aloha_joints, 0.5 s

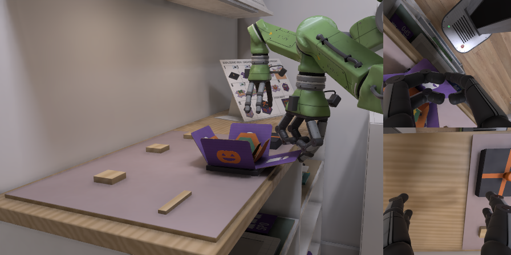R joints 28 -19 72 56 126 140 8, 438 -387 958, 0 0 -100, 0 100 0, 126, tips 19 -82 142, 18 81 142, -18 81 142, -18 -81 142. L joints -53 -38 31 120 120 143 136, 229 31 911, 9 -1 -100, -77 63 -7, 0, tips 1 0 147, 18 -11 109, -18 -11 108, -18 11 108. Torso joints 790. Base. Camera 111 828 1124, 43 -88 -18, -90 -43 -2
[-0.918, -0.656, 0.540, 2.101, 2.091, 2.494, 2.366, 0.00, 0.001, 0.000, 0.147, 0.018, -0.011, 0.109, -0.018, -0.011, 0.108, -0.018, 0.011, 0.108, 0.489, -0.325, 1.248, 0.979, 2.206, 2.436, 0.145, 1.00, 0.019, -0.082, 0.142, 0.018, 0.081, 0.142, -0.018, 0.081, 0.142, -0.018, -0.081, 0.142, 0.790, 0.000, 0.000, 0.000]

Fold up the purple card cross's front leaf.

[-0.693, -0.706, 1.027, 1.755, 1.850, 2.831, 1.869, 0.00, 0.000, -0.001, 0.146, 0.018, -0.011, 0.109, -0.018, -0.012, 0.108, -0.018, 0.011, 0.108, 0.488, -0.323, 1.247, 0.978, 2.206, 2.436, 0.146, 1.00, 0.019, -0.082, 0.142, 0.018, 0.081, 0.142, -0.018, 0.082, 0.142, -0.018, -0.082, 0.142, 0.790, 0.000, 0.000, 0.000]
